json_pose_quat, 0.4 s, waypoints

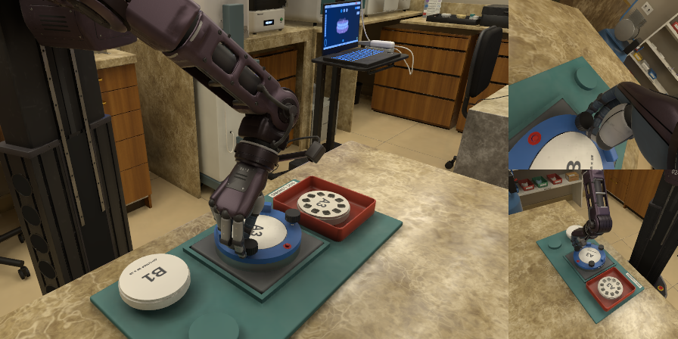R 500 -242 63, -1 1 -100, -17 -99 -1, 3, tips 7 31 102, 20 53 106, 4 41 99, -8 36 47, -18 35 43. Base. Camera 699 -678 427, -34 82 -45, 92 39 0
{"arm": {"position": [0.500, -0.242, 0.063], "rotation": [0.004, -0.996, 0.086, 0.004], "gripper": 0.003, "thumb": [0.007, 0.031, 0.102], "index": [0.020, 0.053, 0.106], "middle": [0.004, 0.041, 0.099], "ring": [-0.008, 0.036, 0.047], "little": [-0.018, 0.035, 0.043]}, "base": [0.000, 0.000, 0.000]}

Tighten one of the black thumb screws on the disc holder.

{"arm": {"position": [0.500, -0.243, 0.064], "rotation": [0.005, -0.996, 0.087, 0.003], "gripper": 0.000, "thumb": [0.013, 0.035, 0.101], "index": [0.020, 0.047, 0.104], "middle": [0.005, 0.050, 0.104], "ring": [-0.008, 0.035, 0.049], "little": [-0.018, 0.034, 0.045]}, "base": [0.000, 0.000, -0.001]}
